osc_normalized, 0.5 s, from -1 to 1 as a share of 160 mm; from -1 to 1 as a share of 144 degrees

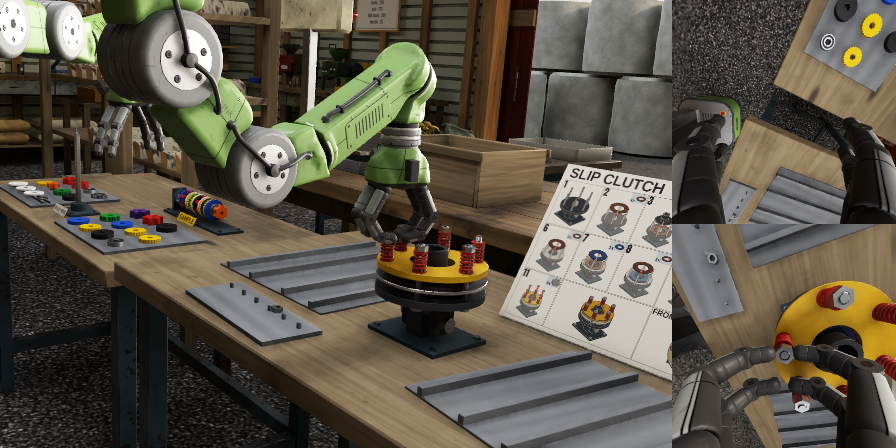R 499 -293 977, 0 -1 -100, 82 -57 0, 16, tips 18 -15 131, 18 16 131, -18 12 129, -18 -12 129. L 622 416 1036, 1 0 -100, 100 9 1, 126, tips 19 74 147, 18 -74 147, -18 -74 146, -18 74 147. Base. Camera -482 -799 1250, 83 52 -22, 54 -84 6

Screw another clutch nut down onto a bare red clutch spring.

[0.111, -0.011, 0.000, 0.003, 0.001, 0.402, 0.60, 0.000, -0.024, -0.005, 0.000, 0.030, -0.004, 0.000, 0.028, 0.001, 0.000, -0.031, 0.000, -0.001, -0.002, 0.001, 0.000, 0.000, 0.000, -1.00, 0.000, 0.000, 0.000, 0.000, 0.000, 0.000, 0.000, 0.000, 0.000, 0.000, 0.000, 0.000, 0.000, 0.000, 0.000]
